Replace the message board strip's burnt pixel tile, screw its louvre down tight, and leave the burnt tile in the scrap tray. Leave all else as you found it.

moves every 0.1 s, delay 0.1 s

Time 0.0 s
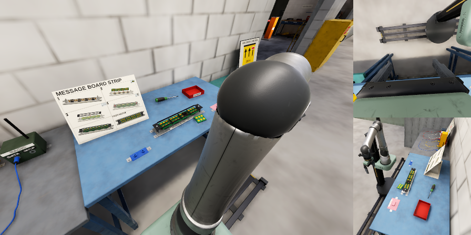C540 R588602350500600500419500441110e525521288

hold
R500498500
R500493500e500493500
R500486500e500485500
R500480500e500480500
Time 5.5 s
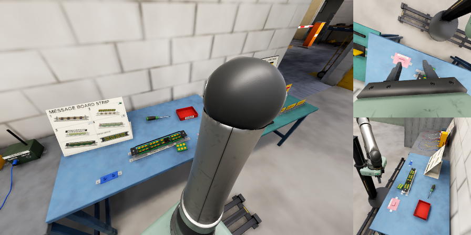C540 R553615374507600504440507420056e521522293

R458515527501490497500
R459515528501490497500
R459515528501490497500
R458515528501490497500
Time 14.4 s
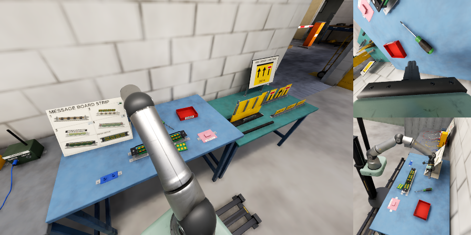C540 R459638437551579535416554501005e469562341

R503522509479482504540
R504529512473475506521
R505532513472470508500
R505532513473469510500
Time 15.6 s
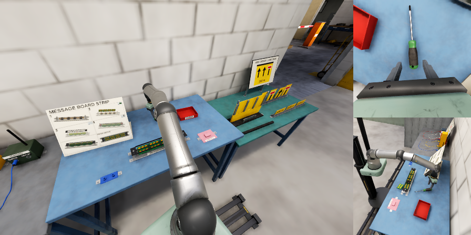C540 R462659445516599500440510421056e487587363

R498526504500501499500
R498531504
R499528501
R500522500
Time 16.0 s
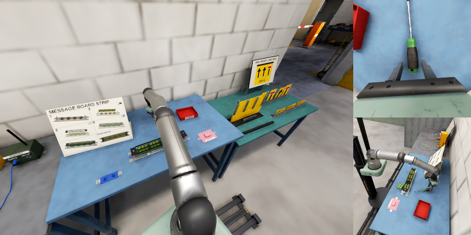C540 R461671446517598500439511421050e485596364

R500516501
R500508501
hold
R500502500500500500494
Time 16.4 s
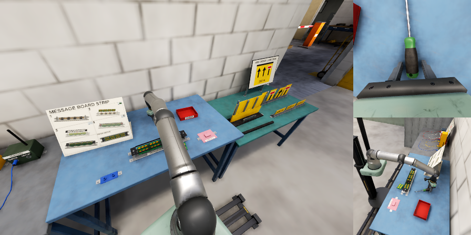C540 R461675447517599500439511421050e485599365

hold
R501502500500500500494
hold
R501502500500500500494
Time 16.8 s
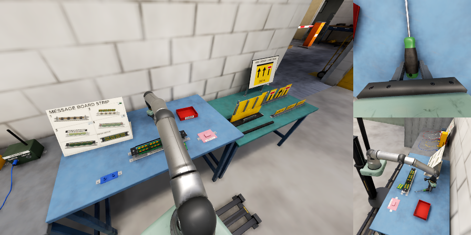C540 R461675447517599500439510421038e485598365

hold
R501501500500500500494
hold
R501501500500500499494
hold
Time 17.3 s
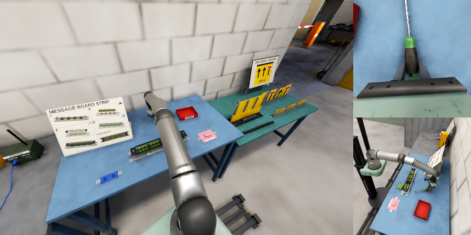C540 R461675446517599500439510421033e485598365

hold
R502488498
R503473494501501500500
R503459492503503499500
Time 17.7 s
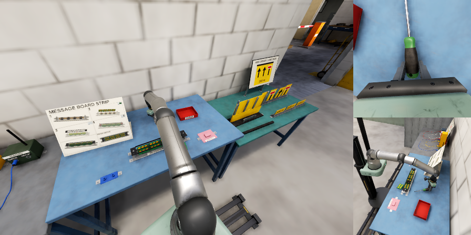C540 R461670445517599501439511422033e486592363

R503454491506508498500
R502454492516518497500
R502455493526528496500
R502463495532534497500e482448460
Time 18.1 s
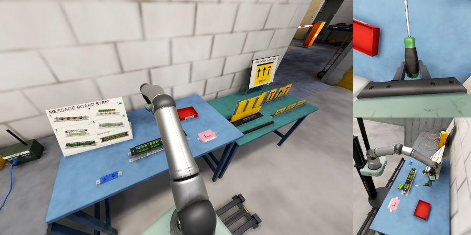C540 R462650442524595519422530446033e484567352

R502471498536536500500
R502475498537533504500
R500475498537529507500
R501477498538526508500
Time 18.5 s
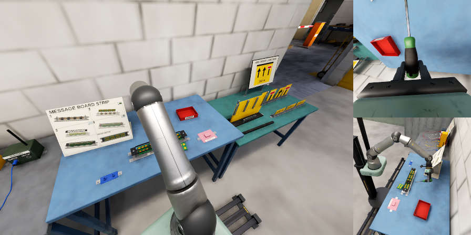C540 R463638441537576553408537511033e471553335

R501480498539522508500
R500482497539517507500
R500486496537512503500
R499490495535507497500
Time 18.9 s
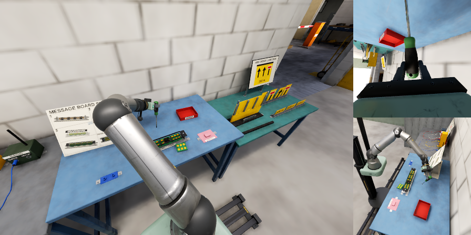C540 R464631439548543576414509550033e447560317

R498495495533503491500e439571467
R498499494529500487500
R499502494525500486500
R498505495520500487500
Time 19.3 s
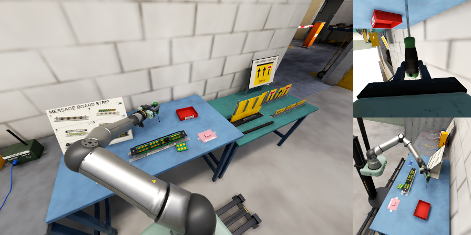C540 R464629437553499585415499553033e426591306

R498511497513500491500
R499515498506500496500
R499516499502500498500
R500514500501500499500
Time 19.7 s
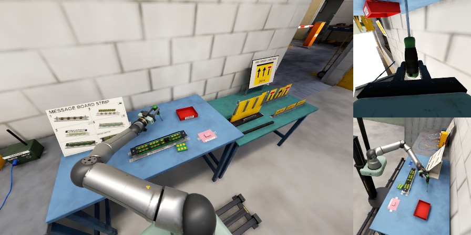C540 R464635436552483583415500553033e423607305

R500509500
hold
hold
hold
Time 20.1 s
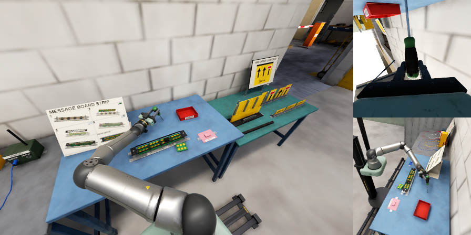C540 R464636436552481583415500553033e423609306

R501505501492500505507
R501506501485500509500
R501504501481500511500
R500502501480500512500
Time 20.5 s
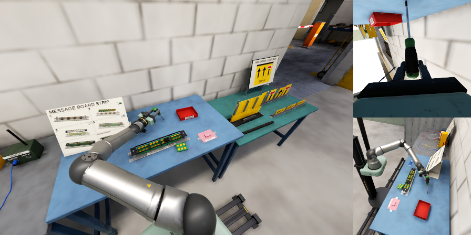C540 R464638436553502585415500553034e425595306

R500502500479500513500
R500502499479500513500
R500502500480500513500
R500502500480500512500
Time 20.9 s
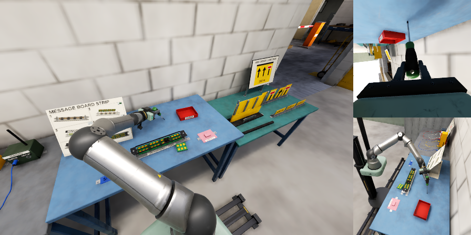C540 R464639436549538578415500553033e440568314

R500502500480500512500
R499501499480500513507
R499501499480500513500
R499501499480500513500
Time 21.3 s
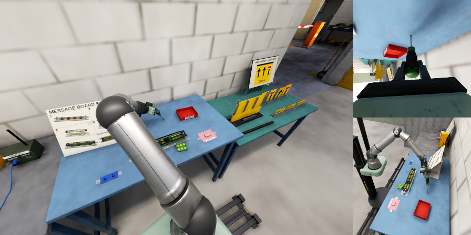C540 R463639435539568562416500554032e462552325

R499502499479500513500
R500502498480499512500
R500502498482499511500
R499503499486500509500
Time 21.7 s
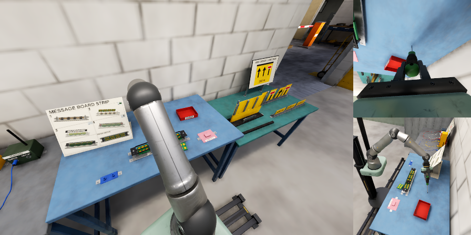C540 R463639435525588540415500553032e478549335

R499502500492500505500
R500501500497500502500
R500497499
R500494499
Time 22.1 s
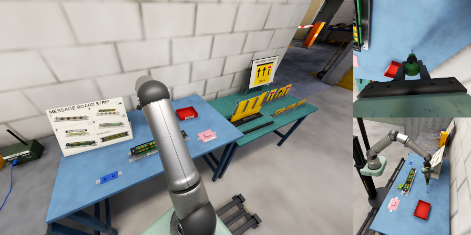C540 R463639434520592533415500553032e481550337

R501495500
hold
hold
R500499500
R500497500500500500490
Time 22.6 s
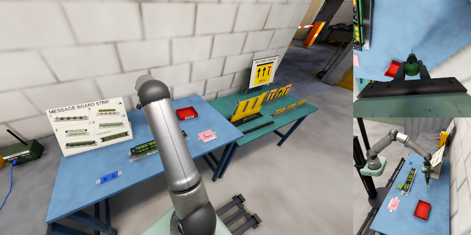C540 R463638434521592533415500553032e482549337

R500484500
R501470499500502501500
R509462494501512505500
R519462488501523510500
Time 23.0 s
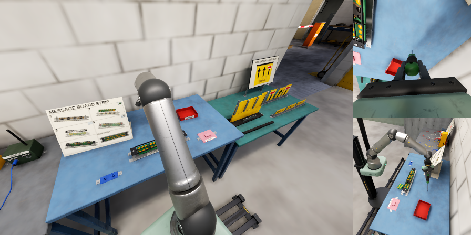C540 R464628434520592532417498556031e484546334

R529473480501537515500
R537488475501548518500
R540496473501552518500e519482483
R540497473500554517500
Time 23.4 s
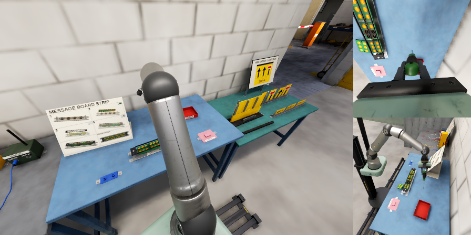C540 R477619425515596524467482593031e492537325

R540497473498554515500
R540497473497554513500
R540497473496555511500
R539497473496555510500
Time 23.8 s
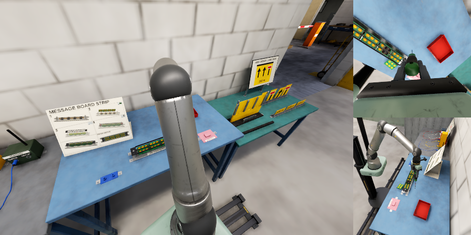C540 R495618412507599512551486585031e497532319

R536499476495550508500
R531502479495543506500
R520509487496527503500
R509513494498511501500
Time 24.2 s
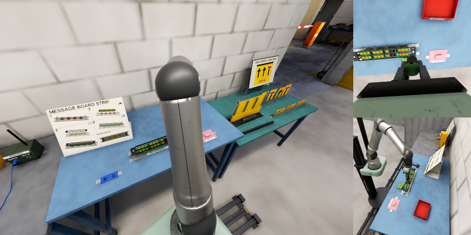C540 R510618402500600502595499531031e500530316

R502510499500504500500
hold
hold
hold
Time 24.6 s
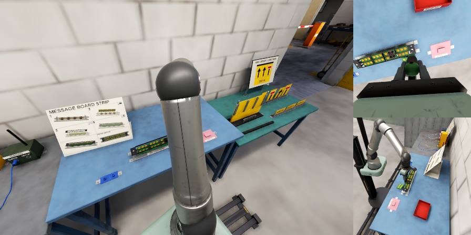C540 R511622401500600501597500525031e500530317

R501502500
R501505499499500500500
R500509499
R500511500500496500500
